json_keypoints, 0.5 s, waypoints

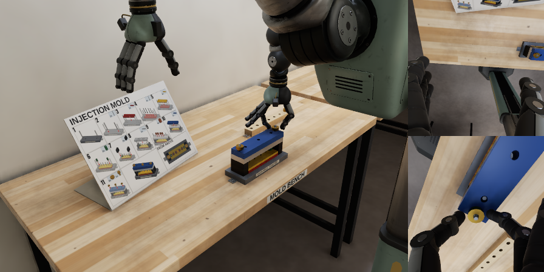R 406 -131 129, 0 1 -100, 81 59 0, 31, tips 0 -25 145, 23 96 135, 0 23 147, -23 102 130. L 438 350 413, 0 0 -100, 0 -100 0, 126, tips 0 76 145, 23 -74 147, 0 -74 147, -23 -74 147. Base. Camera -247 810 655, 66 -60 -45, -69 -73 -4
{"right": {"points": [405.4, -131.4, 249.1, 385.0, -145.6, 129.0, 426.1, -115.9, 129.2], "thumb": [0.0, -25.3, 145.0], "index": [23.0, 96.3, 134.6], "middle": [0.0, 23.1, 146.9], "ring": [-23.0, 101.6, 130.2]}, "left": {"points": [438.6, 349.8, 532.9, 438.5, 276.7, 412.9, 438.4, 422.8, 412.8], "thumb": [0.0, 75.7, 144.9], "index": [23.0, -74.1, 146.5], "middle": [0.0, -74.1, 146.5], "ring": [-23.0, -74.1, 146.5]}, "base": [0.0, 0.0, 0.000]}

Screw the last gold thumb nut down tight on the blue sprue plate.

{"right": {"points": [404.7, -133.6, 249.0, 405.5, -158.4, 129.0, 403.0, -108.2, 129.1], "thumb": [0.0, -25.6, 145.2], "index": [23.0, 101.5, 129.7], "middle": [0.0, 23.3, 146.7], "ring": [-23.0, 102.9, 129.3]}, "left": {"points": [438.5, 349.8, 532.8, 438.4, 276.7, 412.8, 438.3, 422.8, 412.7]}, "base": [0.0, 0.1, 0.000]}
